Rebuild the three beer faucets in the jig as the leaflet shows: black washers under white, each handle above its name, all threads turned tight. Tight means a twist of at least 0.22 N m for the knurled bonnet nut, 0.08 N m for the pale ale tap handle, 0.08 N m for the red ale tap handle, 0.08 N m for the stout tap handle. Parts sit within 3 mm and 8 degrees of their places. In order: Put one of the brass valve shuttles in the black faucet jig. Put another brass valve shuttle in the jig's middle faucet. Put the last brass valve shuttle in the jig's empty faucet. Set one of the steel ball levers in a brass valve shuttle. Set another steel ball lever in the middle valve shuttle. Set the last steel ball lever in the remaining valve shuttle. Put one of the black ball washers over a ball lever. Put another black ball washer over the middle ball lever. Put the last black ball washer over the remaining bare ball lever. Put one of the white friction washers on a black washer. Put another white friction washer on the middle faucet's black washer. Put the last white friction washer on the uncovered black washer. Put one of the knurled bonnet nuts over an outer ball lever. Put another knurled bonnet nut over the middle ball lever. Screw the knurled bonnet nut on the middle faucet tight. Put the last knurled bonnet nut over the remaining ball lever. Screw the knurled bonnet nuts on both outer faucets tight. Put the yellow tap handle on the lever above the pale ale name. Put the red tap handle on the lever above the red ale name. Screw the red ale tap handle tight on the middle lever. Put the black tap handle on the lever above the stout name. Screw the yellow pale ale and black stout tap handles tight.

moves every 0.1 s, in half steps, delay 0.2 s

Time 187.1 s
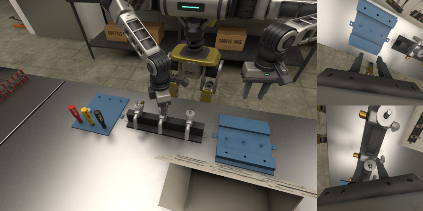C547 R494636363500600500510500400033e460550419 L573617357500600500401500512040e638564388

R498498499499562502500
hold
R498498499500504500500
hold
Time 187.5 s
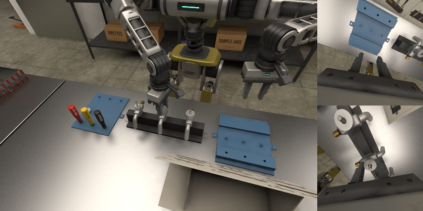C547 R494636363500600500447500415033e462547418 L573617357500600500401500512040e638564388

R498498499500500500510
hold
hold
hold
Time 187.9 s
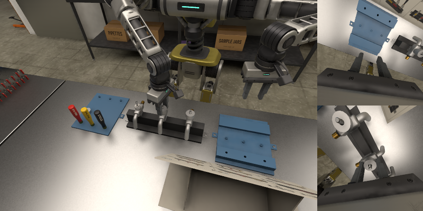C547 R494636363500600500445500416033e462547418 L573617357500600500401500512040e638564388

R502500501500492500500
R502500501500456500500
R500502500500416500500
R500502500500398500500
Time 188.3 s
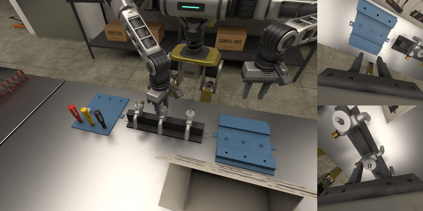C547 R494636363500600500446500416043e462547419 L573617357500600500401500512040e638564388

R500502500500394500500
R500500500500394500500
R500500500500394500500
R500500500500394500500e491510501
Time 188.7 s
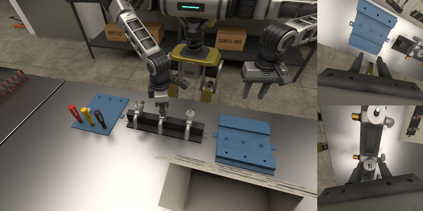C547 R494636363500600500514500401043e459550419 L573617357500600500401500512040e638564388

R500500500500394500500
R500500500500392500500
R500500500500392500500
R500500500498394499500
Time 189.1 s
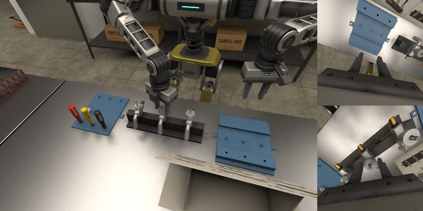C547 R494636363500600500581500441043e457553419 L573617357500600500401500512040e638564388

R500500500498394499500
R500502500500394500500
R500500500500394500500
R500500500500394500500
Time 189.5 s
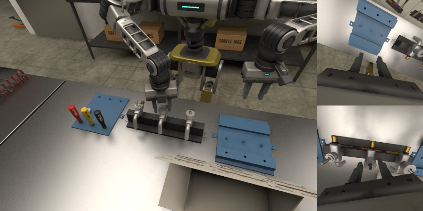C547 R494636363500600500598500517043e454557419 L573617357500600500401500512040e638564388

R500500500500394500500e498506499
R500500500500394500500
R500500500500394500500
R500500500500394500500
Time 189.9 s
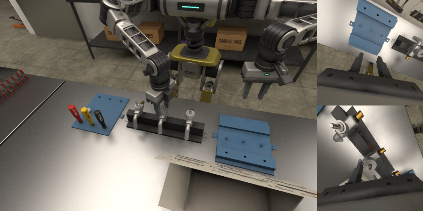C547 R494636363500600500556500583043e453560419 L573617357500600500401500512040e638564388

R500500500500394500500
R500500500500394500500
R500502500500394500500
R500500500500394500500
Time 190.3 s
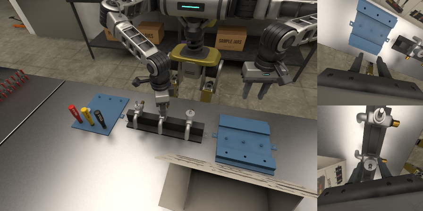C547 R494636363500600500490500600043e452562419 L573617357500600500401500512040e638564388

R500500500500394500500e500502500
R500500500500394500500
R500500500500392500500
R500500500500392500500
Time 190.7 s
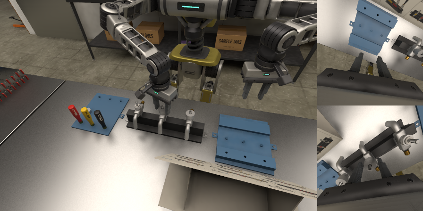C547 R494636363500600500416500555043e452564419 L573617357500600500401500512040e638564388

R500500500500402500500
R500500500500438500500
hold
hold
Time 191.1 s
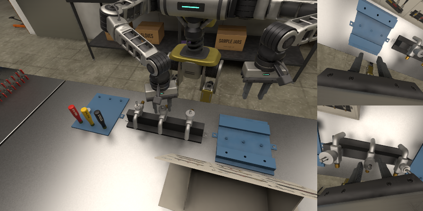C547 R494636363500600500402500480043e451565419 L573617357500600500401500512040e638564388

R500500500499500502460
R500500500499500502460
R500500500500500500460
R500500500500502500490
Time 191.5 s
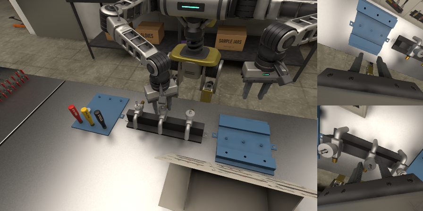C547 R494636363500600500405500470043e451566419 L573617357500600500401500512040e638564388

R500500500500508500490
R500500500500546500490
R500500500500586500500
R500500500500604500500e504486499
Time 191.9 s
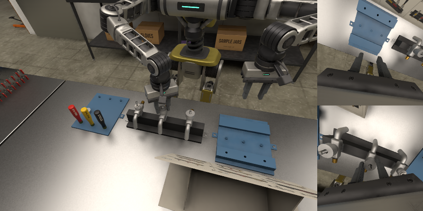C547 R494636363500600500404500472033e451566419 L573617357500600500401500512040e638564388

R500500500500608500500
R500500500500610500500
R500500500500610500500
R500500500500608500500
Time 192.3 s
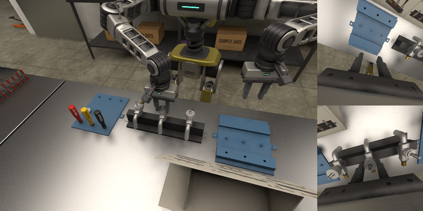C547 R494636363500600500409500542033e452564419 L573617357500600500401500512040e638564388

R500500500500608500500
R500500500500610500500
R500498500500610500500
R500498500500608500500e507484498
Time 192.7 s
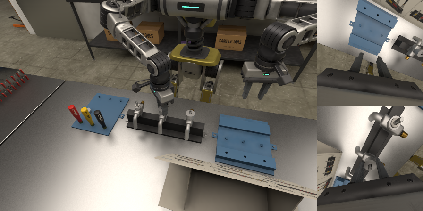C547 R494636363500600501468499595033e452562419 L573617357500600500401500512040e638564388

R500498500500608500500
R500498500500610500500
R501498498500610500500
R501498498500608500500
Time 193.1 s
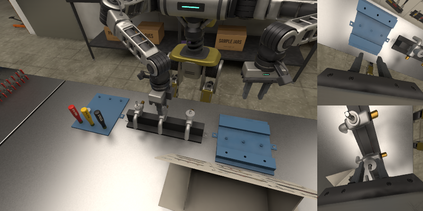C547 R494636363500600500548499588033e453560419 L573617357500600500401500512040e638564388

R501498498500610500500
R501498498499610502500
R501498498499608502500e510480501
R501498498500608500500
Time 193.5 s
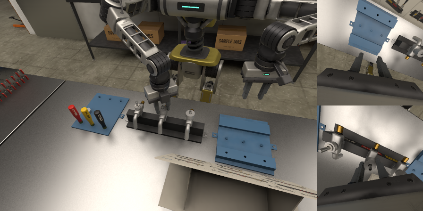C547 R494636363500600500597499525033e454558419 L573617357500600500401500512040e638564388

R499498497500610500500
R499498497500610500500
R499498497499608502500
R499498497499608502500e516476501
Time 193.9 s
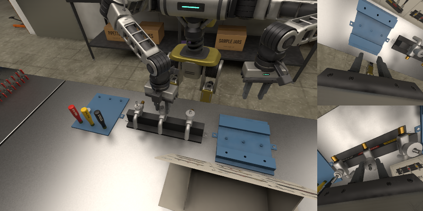C547 R494636363500600500584500447033e456555419 L573617357500600500401500512040e638564388

R498498499499610502500
R498498499500610500500
R498498499500610500500
R498498499500608500500
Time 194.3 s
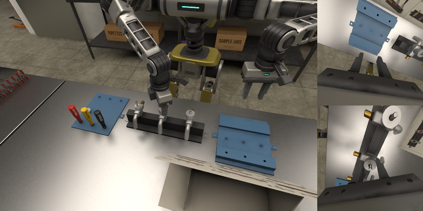C547 R494636363500600500519500402033e459550418 L573617357500600500401500512040e638564388

R498498499499602502500
R498498499499564502500
R498498499500522500500
hold
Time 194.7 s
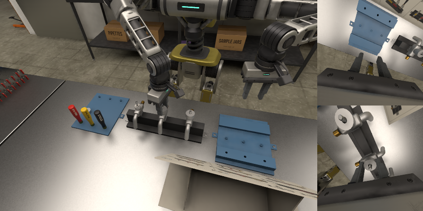C547 R494636363500600500443500418033e462547418 L573617357500600500401500512040e638564388

R498498499500500500500
R498498499500500500510
hold
R500498500
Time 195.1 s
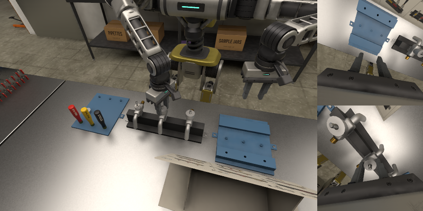C547 R494636363500600500435500424033e463546418 L573617357500600500401500512040e638564388

hold
R502500501500492500500
R502500501500454500500
R499502502500414500500
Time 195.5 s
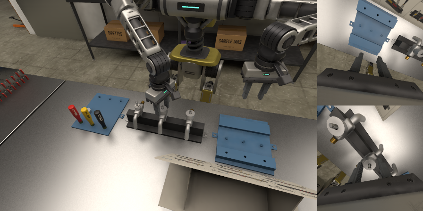C547 R494636363500600500435500424043e463546419 L573617357500600500401500512040e638564388

R498502499500396500500
R500500500500392500500
R500500500499392502500
R500500500499392502500
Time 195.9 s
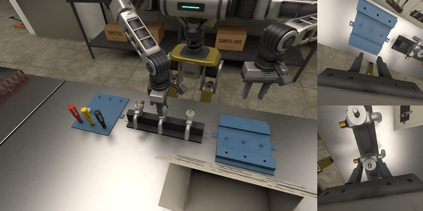C547 R494636363500600500482500402043e460549419 L573617357500600500401500512040e638564388

R502500501500390500500
R500500500500390500500
R500500500500392500500
R500500500500392500500e494510500
